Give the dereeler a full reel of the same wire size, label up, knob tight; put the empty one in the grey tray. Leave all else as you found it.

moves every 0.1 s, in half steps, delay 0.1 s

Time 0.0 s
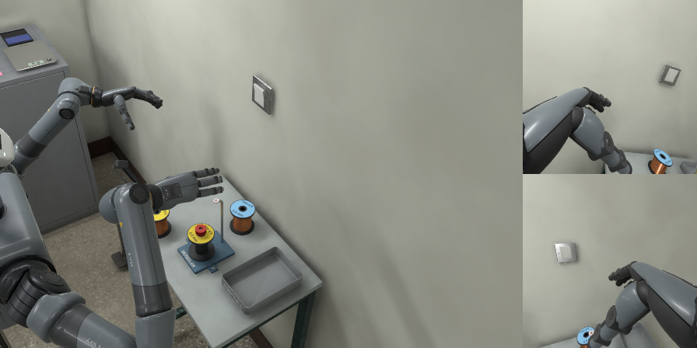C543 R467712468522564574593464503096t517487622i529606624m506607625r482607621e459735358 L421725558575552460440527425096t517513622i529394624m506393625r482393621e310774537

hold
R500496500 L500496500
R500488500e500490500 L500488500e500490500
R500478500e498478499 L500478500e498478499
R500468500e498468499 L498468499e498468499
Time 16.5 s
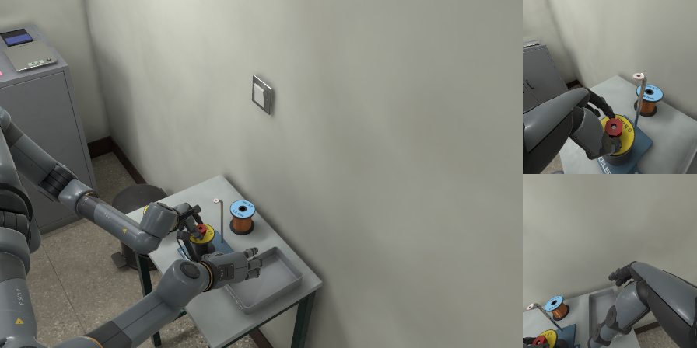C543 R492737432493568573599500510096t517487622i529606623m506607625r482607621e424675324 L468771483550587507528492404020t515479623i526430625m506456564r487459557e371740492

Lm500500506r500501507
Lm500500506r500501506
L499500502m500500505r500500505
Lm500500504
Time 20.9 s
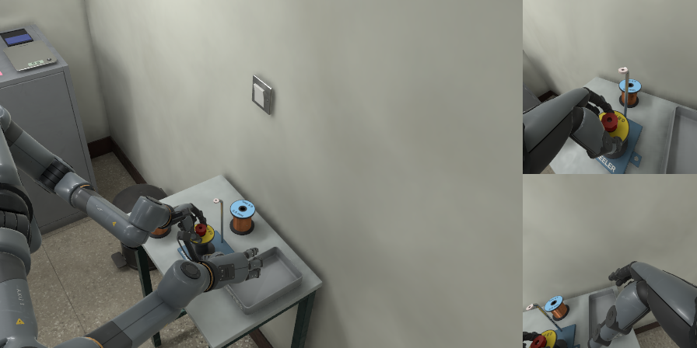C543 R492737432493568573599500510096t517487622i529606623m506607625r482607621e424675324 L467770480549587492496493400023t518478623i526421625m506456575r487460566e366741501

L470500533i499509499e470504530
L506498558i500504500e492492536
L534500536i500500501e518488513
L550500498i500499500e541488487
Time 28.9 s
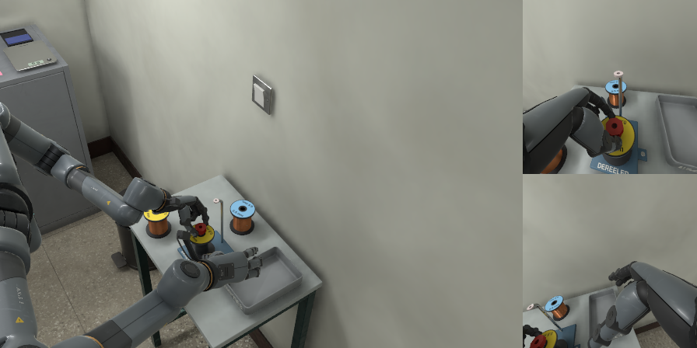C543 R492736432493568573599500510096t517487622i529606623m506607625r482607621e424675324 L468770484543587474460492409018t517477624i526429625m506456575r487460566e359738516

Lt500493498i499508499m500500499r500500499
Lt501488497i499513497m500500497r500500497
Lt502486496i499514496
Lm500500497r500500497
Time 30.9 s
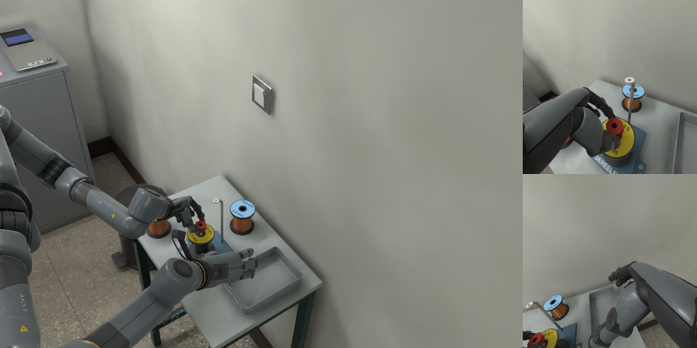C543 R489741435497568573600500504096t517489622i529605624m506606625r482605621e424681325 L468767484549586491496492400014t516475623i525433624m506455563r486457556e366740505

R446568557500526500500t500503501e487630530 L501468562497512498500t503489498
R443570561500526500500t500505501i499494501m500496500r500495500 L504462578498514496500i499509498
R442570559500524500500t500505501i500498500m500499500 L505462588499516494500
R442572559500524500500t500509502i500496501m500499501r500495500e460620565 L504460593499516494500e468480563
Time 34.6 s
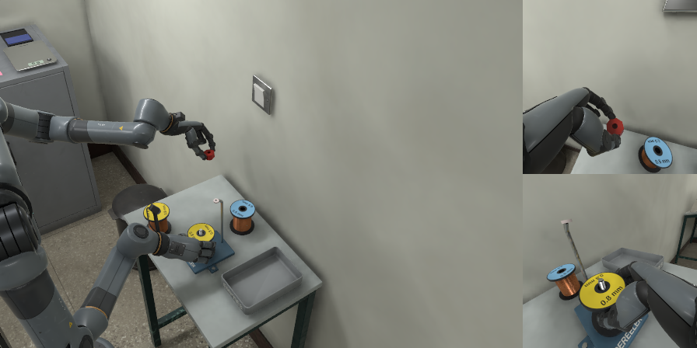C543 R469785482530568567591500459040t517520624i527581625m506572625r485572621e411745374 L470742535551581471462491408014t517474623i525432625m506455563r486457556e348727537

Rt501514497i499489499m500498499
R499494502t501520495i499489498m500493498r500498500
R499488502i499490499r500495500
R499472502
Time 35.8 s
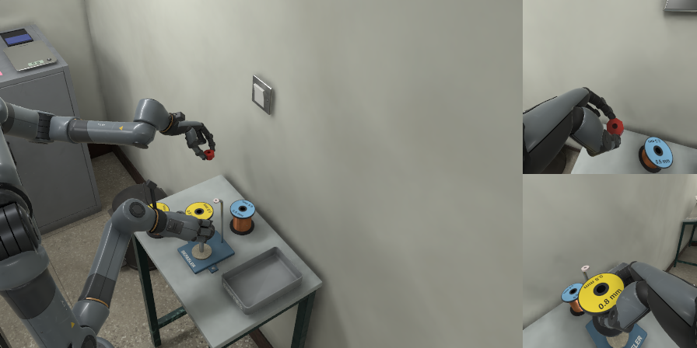C543 R468762482530568567591500459033t516521624i526571624m506571624r486568621e413745374 L470742536551581471462490408014t517474623i525432625m506455563r486457556e348727537

Rt503519495m500497499
R500498500
hold
hold
hold
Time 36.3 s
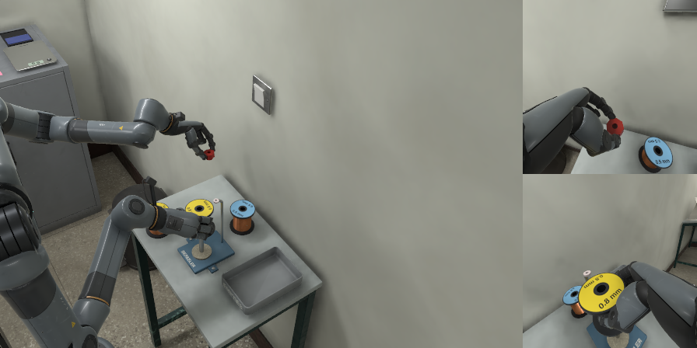C543 R469760482530568567591500459033t516521623i526571624m506571624r486568621e413745374 L470742536551581471462491408014t517474623i525432625m506455563r486457556e348727537

R504496488500506500500
R511492471502512501500
R525490454502518501500
R540494442502526501500e493498485
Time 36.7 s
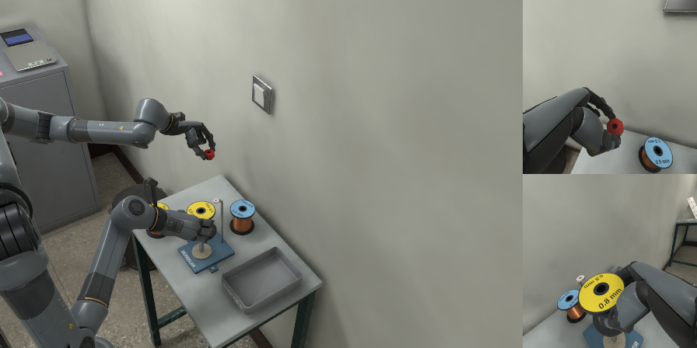C543 R471758478533568565589501454033t516521623i526571624m506571624r486568621e412745373 L470742536551581471462491408014t517474623i525432625m506455563r486457556e348727537

R561504447504528501500e504498498
R577518459503528502500e511500512
R588532471502528501500e519500525
R592538479502528501500e525500534
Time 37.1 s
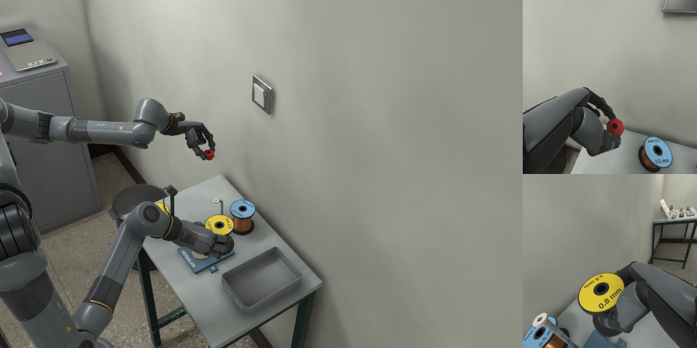C543 R485761467545567559577503437033t516521623i526571624m506571624r486568621e412745373 L470742535551581471462491408014t517474623i525432625m506455563r486457556e348727537

R591542481502526501500e527498538
R590544482502524501500t504519496e530496540
R586542484502522501500e533494540
R578540486502520501500e533492540
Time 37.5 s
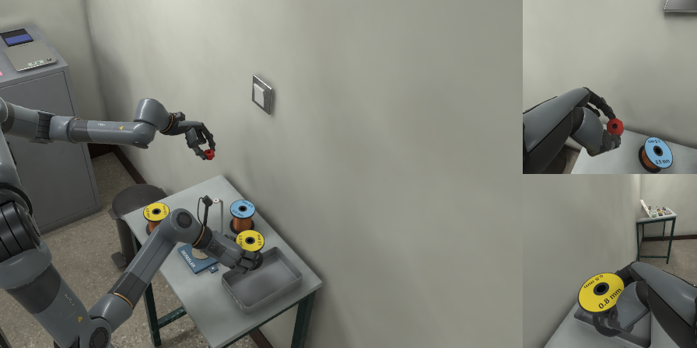C543 R506770463555567550564505423033t516521623i526571624m506571624r486568621e418744381 L470742536551581471462491408014t517474623i525432625m506455563r486457556e348727537

R558530489503516499500
R536518493503510499500
R517506497500504500500
hold
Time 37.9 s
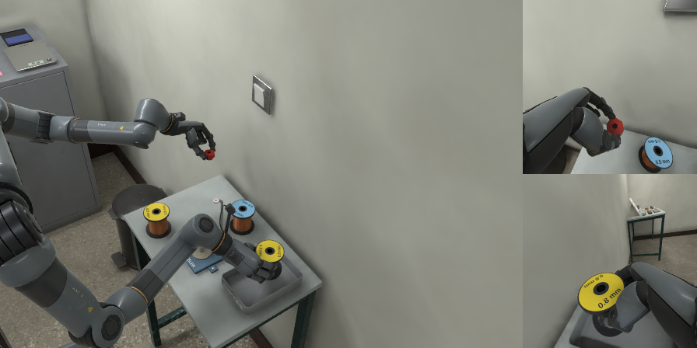C543 R518776461559567545556506417033t517521624i526571624m506571624r486568621e423743387 L470742536551581471462491408014t517474623i525432625m506455563r486457556e348727537

hold
hold
R500508500
R500516500
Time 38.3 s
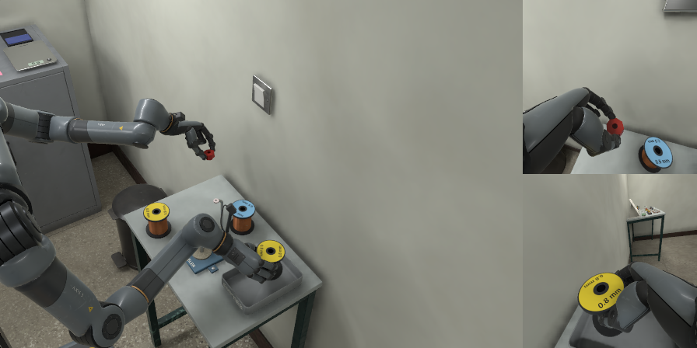C543 R518776461559567545556506417033t517521624i526571624m506571624r486568621e424743388 L470742536551581471462491408014t517474623i525432625m506455563r486457556e348727537

R497524501
R497532501
R498538499499500497500
R498536499
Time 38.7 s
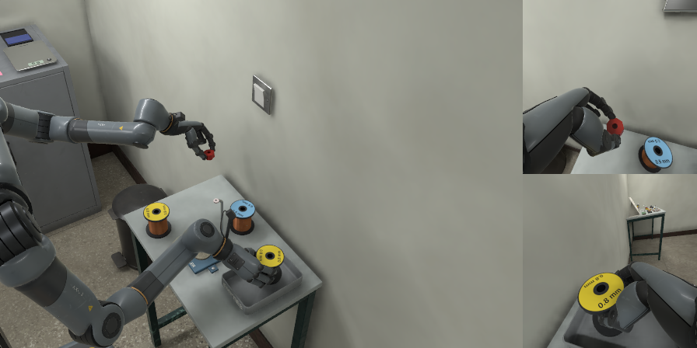C543 R518782461560567545556506417033t517521624i526571624m506571624r486568621e423743389 L470742536551581471462491408014t517474623i525432625m506455563r486457556e348727537

R500528500
R500520500
R498512499
R498506499
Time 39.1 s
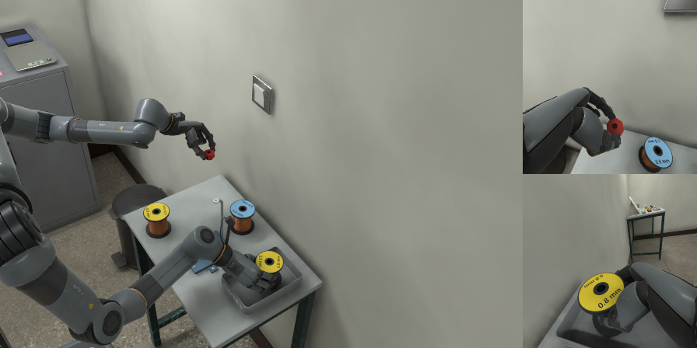C543 R518788461560566544556505417033t517521624i526571624m506571624r486568621e423743390 L470742536551581471462491408014t517474623i525432625m506455563r486457556e348727537

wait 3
Rt503517496i500492499
hold
Rt501508499i500496500m500499500
Rt499500500i500499500m500499500
R500502500t500499500i500501500m500501500r500501500
Rt500499500i500502500m500502500r500502500
Rt500499500i500503500m500503500r500503500
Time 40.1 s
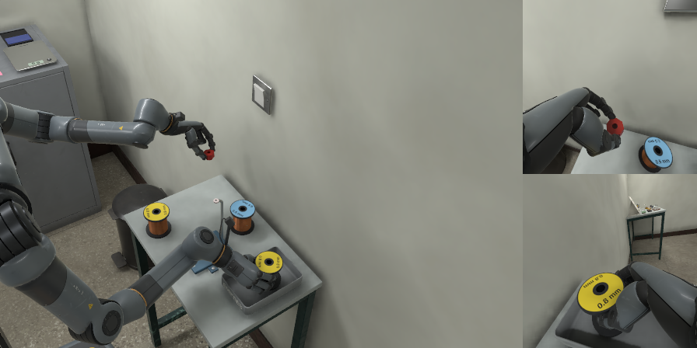C543 R517788461560566544556505417036t517519624i526572624m506571624r486568621e423743390 L470742536551581471462491408014t517474623i525432625m506455563r486457556e348727537

Rt500498500i500503500m500503500r500504500
Rt500497500i500504500m500503500r500504500 Lt502491498
Rt500496500i500502500r500504500
Rt500498500m500502501r500505500
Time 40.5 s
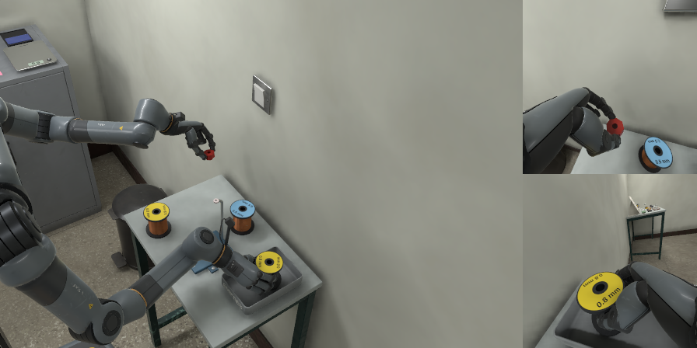C543 R517789461560566544556505417041t517517624i526576624m506575624r485572621e423743390 L470742536551581471462491408014t517474623i525432625m506455563r486457556e348727537

Rm500502501
Rt500497500i500504501m500505501r499507500
Ri500504500m500505500
hold
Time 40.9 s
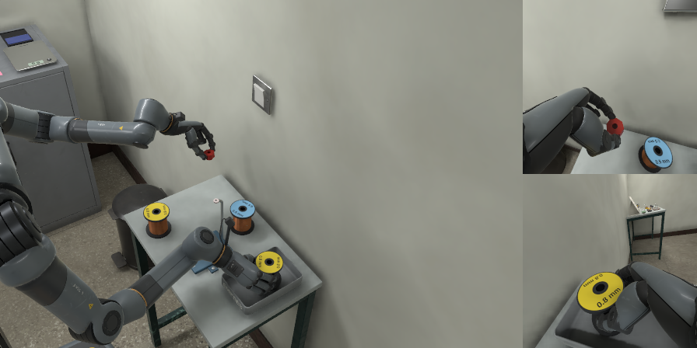C543 R517789461560566544556505417046t517515624i526577625m506578625r485578621e423743390 L470742536551581471462491408014t517474623i525432625m506455563r486457556e348727537

hold
Ri500501500
Rr500501500
Rt500496499i500504500m500504500r500505500
Rt500496500r499506500
Rr500504500
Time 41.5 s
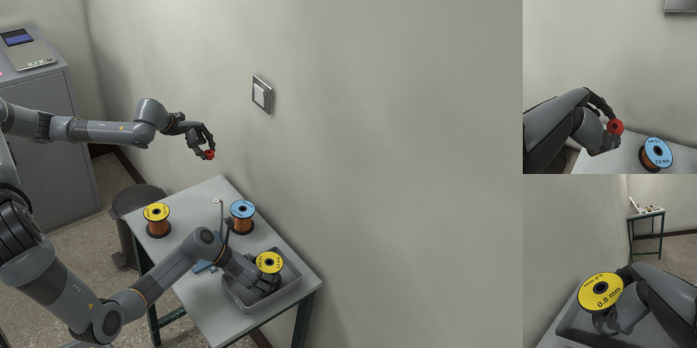C543 R517789461560566544556505417053t517512624i527582625m506582624r484582621e423743390 L470742536551581471462491408014t517474623i525432625m506455563r486457556e348727537

Rr500501500
R497498498t500496500i500504500m500504500r500502500
R492496494
R485494490497500501500t500495500i500505500m500505500r500504500
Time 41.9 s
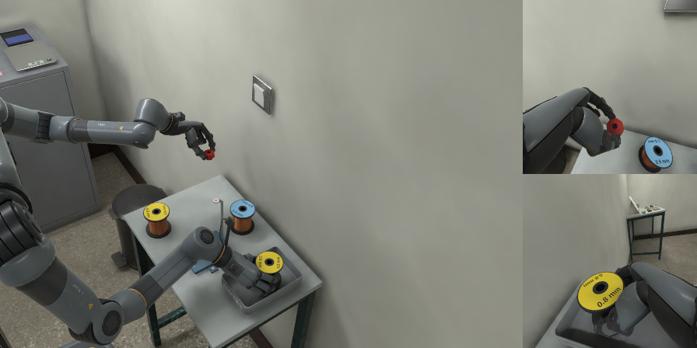C543 R517789461560566544556505417061t517508624i527585624m506586624r484587621e423743390 L470742536551581471462491408014t517474623i525432625m506455563r486457556e348727537

R479492485496500499500i500504500e492502480
R471488482496500499500t500495500i500505500m500504500r500505500e489504473
R468486480496500499500t500497500
R468476480496500499500t500497500i500503500m500503500r500503500
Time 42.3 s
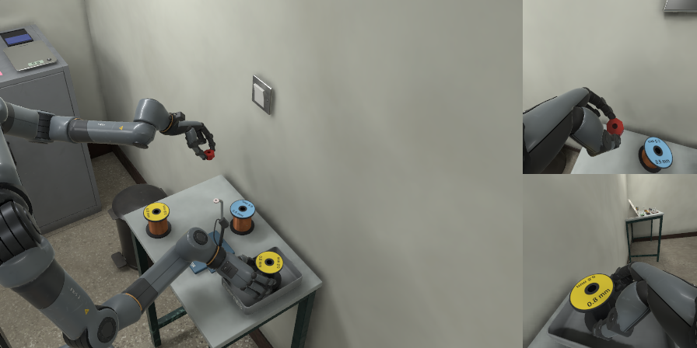C543 R513787458560567543556503417072t517503624i528591625m506591624r483591621e420744385 L470742536551581471462491408014t517474623i525432625m506455563r486457556e348727537

R466462479496500499500
R463450479
R462442481498498499500
R452450491501492498500t500499500i500501500m500502500r500502500e480500466
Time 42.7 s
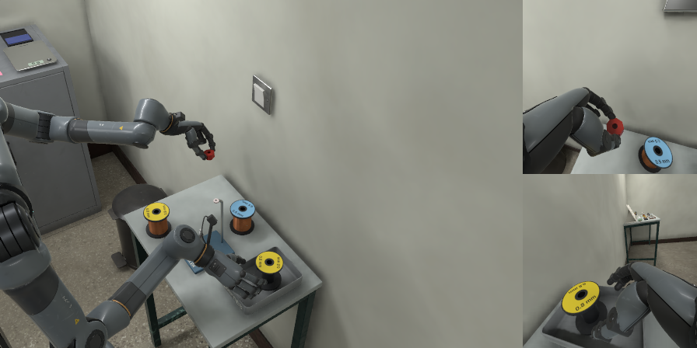C543 R505779453560568541556500417077t516500624i528594625m506594624r483594621e415745379 L470742536551581471462491408014t517474623i525432625m506455563r486457556e349727537

R439468511501486498500e477498467
R426490529501478498500t500497500i500502500m500503500r500503500e473498472
R415506541501472498500i500502500e472498473 L500500500
R409514547503468499500t500497500i500503500m500503500r500502500e474500475
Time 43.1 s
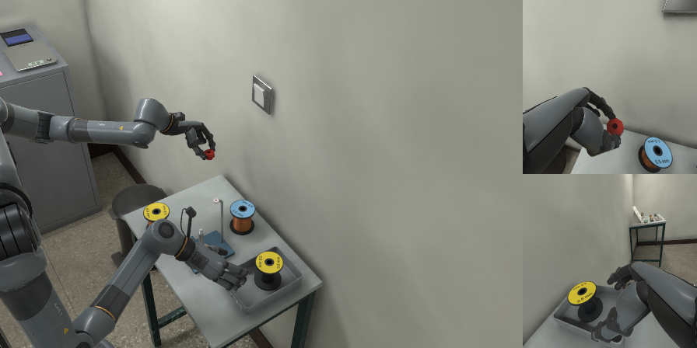C543 R492772455557568547564500423080t516498624i528595625m506596624r483596621e410745372 L470742535551581471462491408014t517474623i525432625m506455563r486457556e348727537

R410516549503468499500e479498478
R411516548500468500500t500498500i500503500m500503500r500503500e484496481
R410516549502468501500e486496485
R410518549503468499500t501497500i500503500m500502500r500503500e487498486
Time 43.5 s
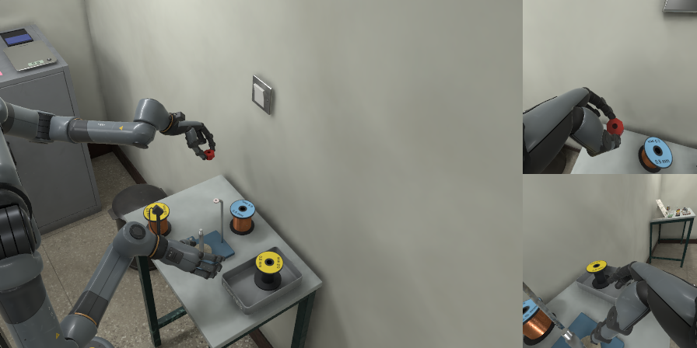C543 R472775466544567560580500440087t516495624i528598625m506599624r483598621e405745367 L470742535551581471462491408014t517474623i525432625m506455563r486457556e349727537

R410516549503468499500e491498492
R410516549503468499500i500502500m500502500r500502500e496500495
R410516549503468499500t500499500
R416516547501468498500t500499500i500501500m500502500r500502500
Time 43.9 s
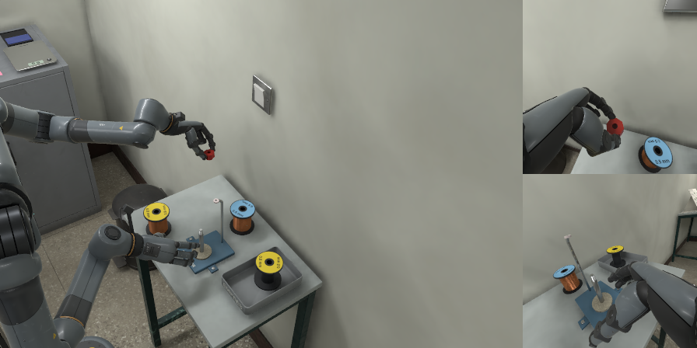C543 R451778477529565570592500461092t517492623i529602625m506601625r483601621e403744365 L470742536551581471462491408014t517474623i525432625m506455563r486457556e349727537

R418516545501470498500t500499500
R429512539502474501500e504502508
R452508527502482501500
R475506515500490500500
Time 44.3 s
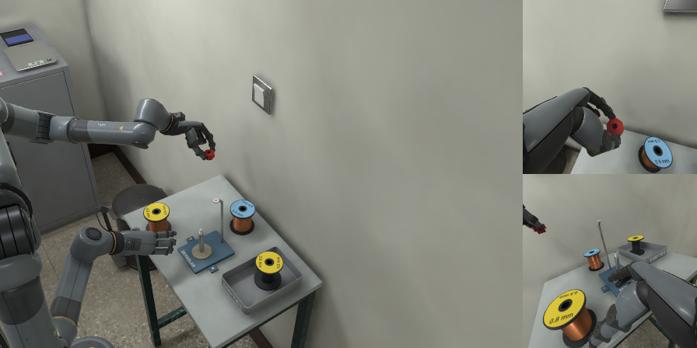C543 R433781487514565575598500482095t517491623i529603625m506602625r482603621e402745367 L470742535551581471462491408014t517474623i525432625m506455563r486457556e349727537

R491502506
hold
hold
hold
R503506507
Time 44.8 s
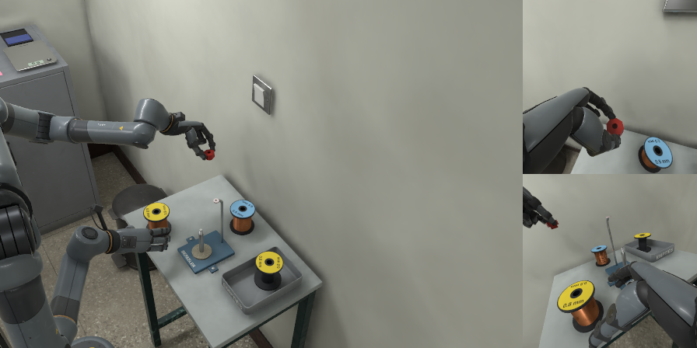C543 R429782489511565576599500486095t517491623i529603625m506602625r482603621e402745368 L470742535551581471462491408014t517474623i525432625m506455563r486457556e349727537

R505512518
R507520532
R508524542t500502500i500497500m500498500r500498500
R507522546t500504501i500497501m500499500r500497500
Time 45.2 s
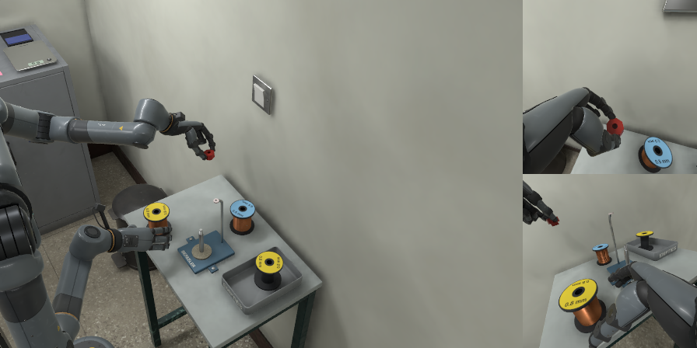C543 R430785492511565576599500486095t517491623i529603625m506602625r482603621e403747372 L470742535551581471462491408014t517474623i525432625m506455563r486457556e349727537

R508516545t500511503i500493502m500496501r500495500
R507512539t500503500i500497500m500496500r500497500
R505508535m500496500r500497500
R503504527i500500499e509500526
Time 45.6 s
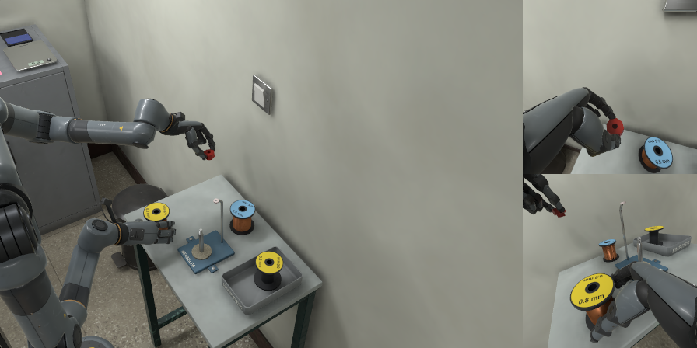C543 R432789502511565576599500486083t517498625i528596626m506599625r483598621e403748381 L470742536551581471462491408014t517474623i525432625m506455563r486457556e349727537

R501502516
R501502506
Rt500499500i500499500m500499500
Rt500507501i500495500m500497500
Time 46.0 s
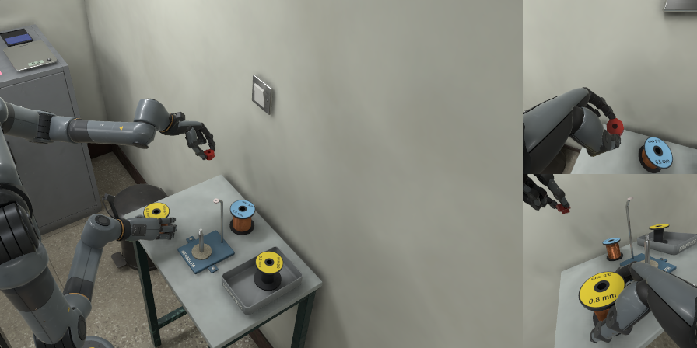C543 R432790506511565576599500486084t517496624i528596625m506597625r483597621e404748386 L470742536551581471462491408014t517474623i525432625m506455563r486457556e349727537

Rt500503500i500499500m500498500r500499500
Rt500507499i500495500m500493500r501493500
Rt500507499i499491500m500489500r501489500
Rt500509500i499490500m500488500r501489500
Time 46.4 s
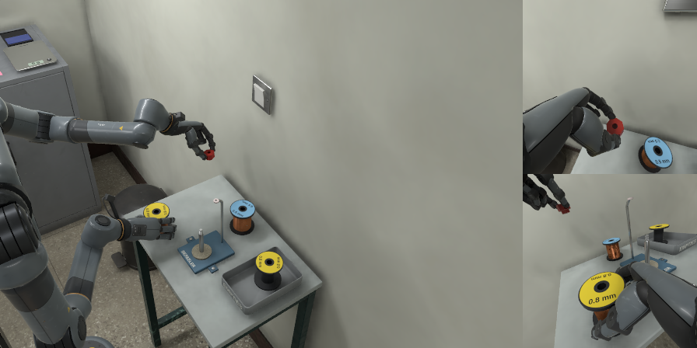C543 R432790506511565576599500486076t517501624i528593625m506594625r483595621e404748386 L470742536551581471462491408014t517474623i525432625m506455563r486457556e349727537

Rt500511500i499490500m500488500r501489500
Rt500511500i499490500m500490500r501489500
Rt500509500i500502500m500498500r500495500
Rt500508499i500497499m500497499r500497500
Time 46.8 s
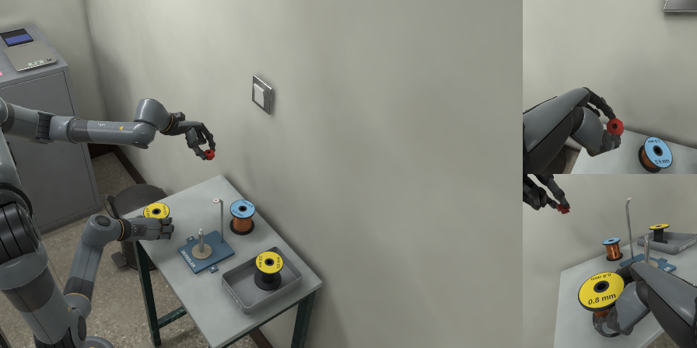C543 R433790506511565576599500486053t517511624i527581625m506581625r484580621e404748385 L470742535551581471462491408014t517474623i525432625m506455563r486457556e349727537

Rt501521497i499490498m500494498
Rt502530493i499482497m500489497
Rt502529494
Rt503532492i498480497m500485497r500496500
Rr500495500
hold
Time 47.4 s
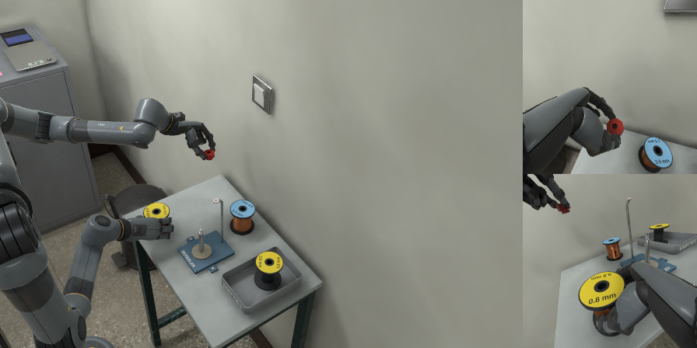C543 R432790506510565576599500486050t516514624i527580624m506581624r485577621e404748386 L470742536551581471462491408014t517474623i525432625m506455563r486457556e349727537

Rm500486497
Rr500495499
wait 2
R500496500t503531493i499482497m500487497r500498499
R500488500
R505470496t503530494i499483498
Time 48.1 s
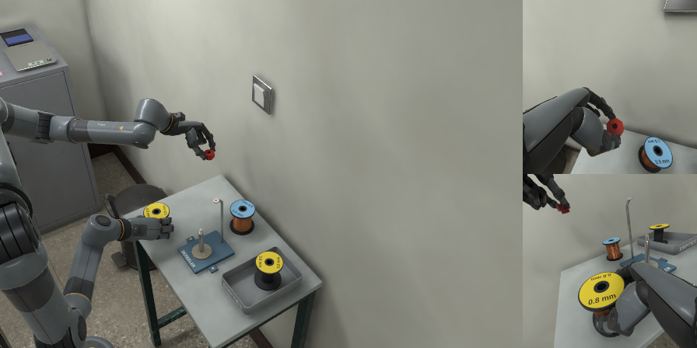C543 R433790506511565576599500486050t516513624i527579625m506580625r485572621e404748385 L470742536551581471462491408014t517474623i525432625m506455563r486457556e349727537

R511450491t504529494i499484497m500488497
R526434477t505528495i499485498m500488498
R541422462t506526495i499486498m500489498r500498500e520492460
R553418452i499487498e527488453
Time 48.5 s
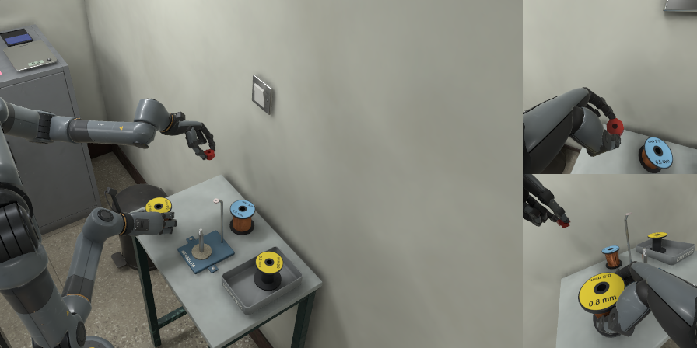C543 R437779503510565575599500486050t515513624i526579625m506580625r485572621e405748382 L470742536551581471462490408014t517474623i525432625m506455563r486457556e349727537

R560418449502502501500t505525496r500499500e527486453
R564424447t504526496e526482455
R566430446501502498500t504527495i499486498e528480456
R571450447e528478456
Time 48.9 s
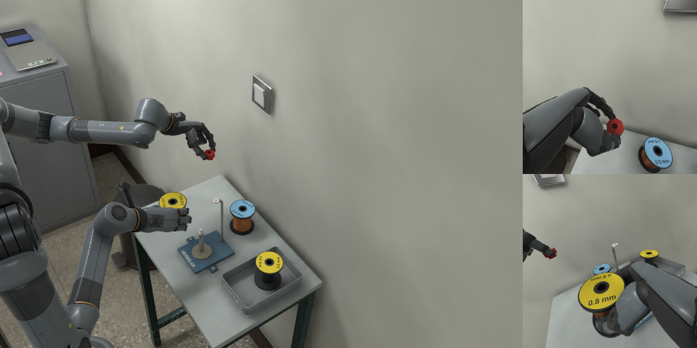C543 R450763492511565576599501486050t516512624i526579625m506579625r485572621e411745372 L470742536551581471462490408014t517474623i525432625m506455563r486457556e349727537

R573470448501502498500e528476459
R566490461t505529494i499485497e524478468
R554502474500502500500e517484483
R534506490e511492495
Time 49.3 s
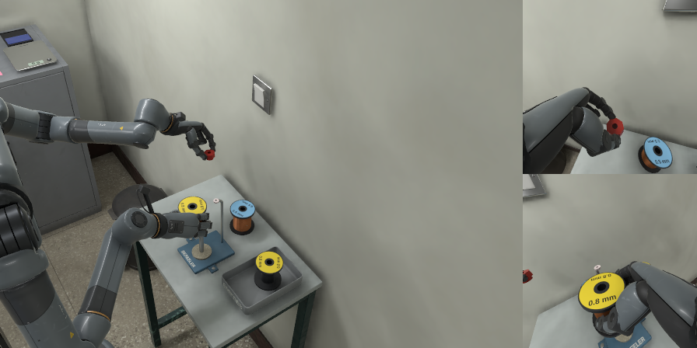C543 R465759482511564576599500485050t516513624i526579625m506579625r485572621e417740363 L470742535551581471462491408014t517474623i525432625m506455563r486457556e349727537

R514502500e508498503
hold
R500496500
hold
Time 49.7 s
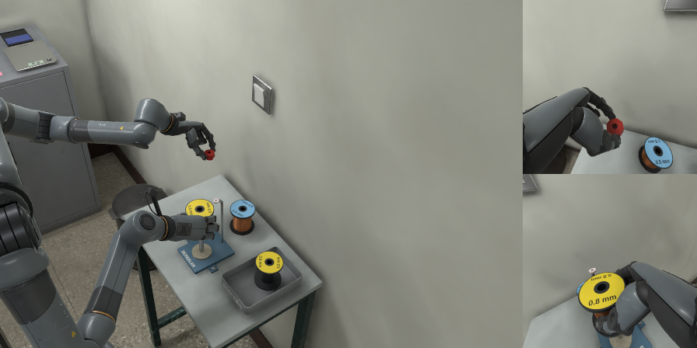C543 R469760482512565575599500484050t516513624i526579625m506579625r485572621e418739363 L470742536551581471462490408014t517474623i525432625m506455563r486457556e349727537

hold
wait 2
R497494498
hold
R497496498t506529494m500488497
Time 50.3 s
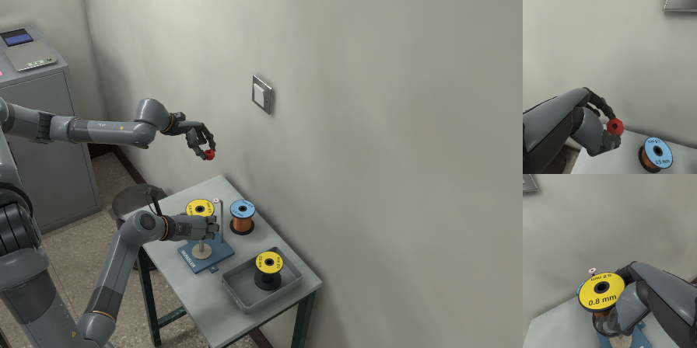C543 R469760482512565575599500484050t516513624i526579625m506579625r485572621e418739363 L470742536551581471462490408014t517474623i525432625m506455563r486457556e349727537

hold
hold
hold
R498498499
R499500497498500499500
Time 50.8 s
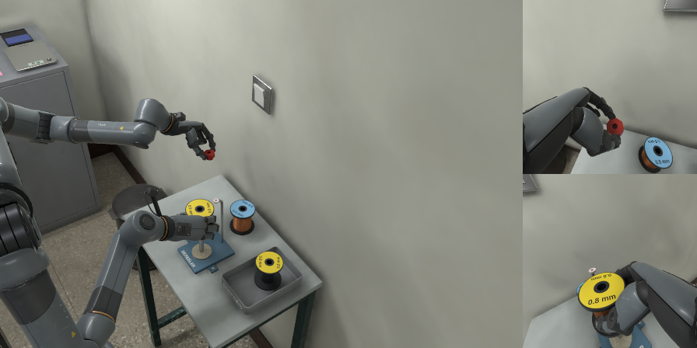C543 R469760482512565575599500484050t517513624i526579625m506579625r485572621e418739363 L470742536551581471462490408014t517474623i525432625m506455563r486457556e349727537

R499508497
R499514497
R498518499499500502500
R498522499
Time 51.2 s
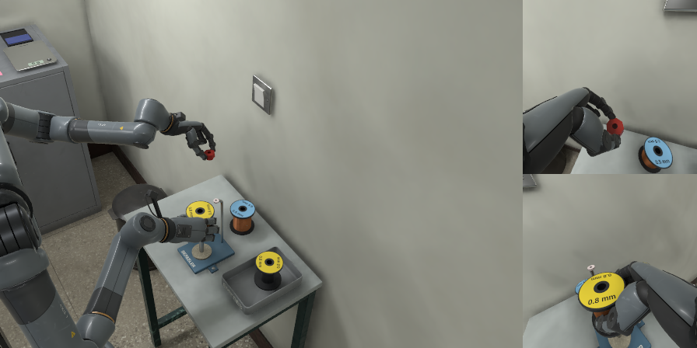C543 R469762482512565575599500484050t518513624i526579625m506579625r485572621e418740363 L470742536551581471462490408014t517474623i525432625m506455563r486457556e349727537

R498528499
R497538498e493502500
R497546498e493504503
R498552499e489506505
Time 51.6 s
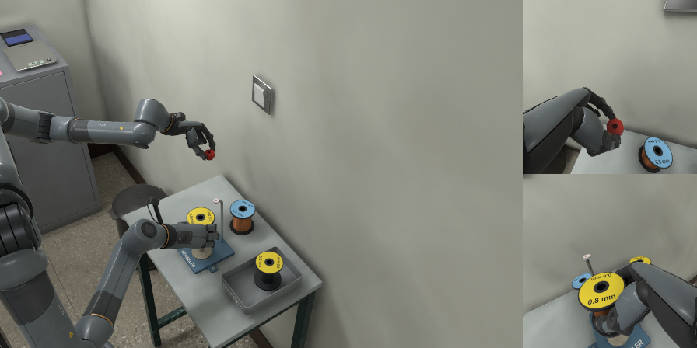C543 R469769482512566574599500484050t518513624i526579625m506579625r485572621e416740363 L470742536551581471462491408014t517474623i525432625m506455563r486457556e349727537

R498552499e488506506
R497548498e490506508
R497536498t504530493
R498522499
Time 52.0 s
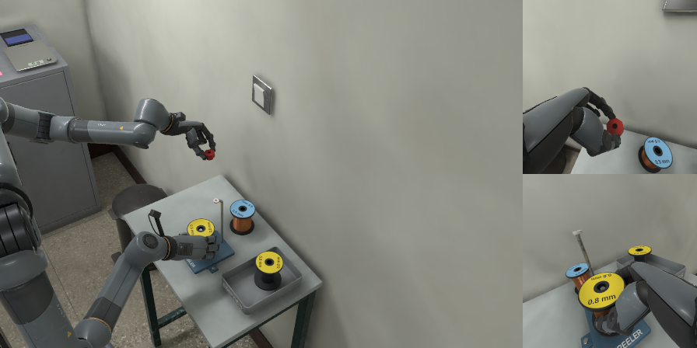C543 R469780482512566574599500484050t518513624i526579625m506579625r485572621e414742365 L470742536551581471462491408014t517474623i525432625m506455563r486457556e349727537

R498510499
R498504499
hold
Rt504529494
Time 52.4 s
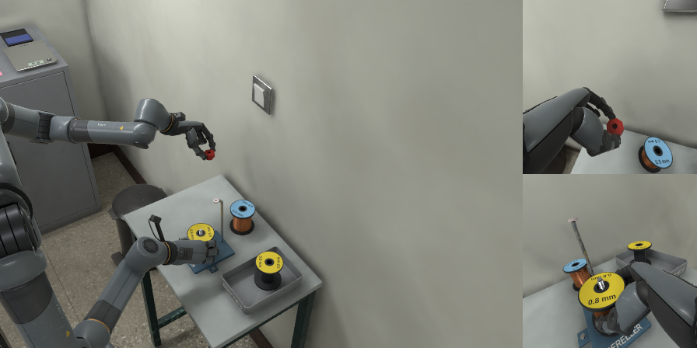C543 R469785482512565575599500484050t517513624i526579625m506579625r485572621e413742366 L470742535551581471462491408014t517474623i525432625m506455563r486457556e349727537

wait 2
Rt504525495i499487498m500489497r499500500
Rt503523497i499488499m500490498
R500504500t502512499i500494500m500495499
Rt499500500i500499500m500499500
R498504499t500499500i500501500m500501500r500501500
Rt500499500i500502500m500502500r500502500
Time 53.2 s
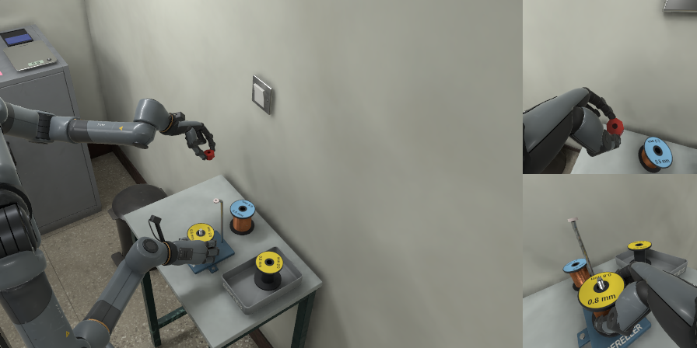C543 R469785482512565575599500484052t518512624i527580625m506580625r485572621e413742366 L470742535551581471462491408014t517474623i525432625m506455563r486457556e349727537

R498502499500500500500t500499500i500502500m500502500r500503500
Rt500498500i500502500m500503500r500504500
R499502497t500495500i501506500m500506500r499511500
R501500496t500497500m500504500r499513501
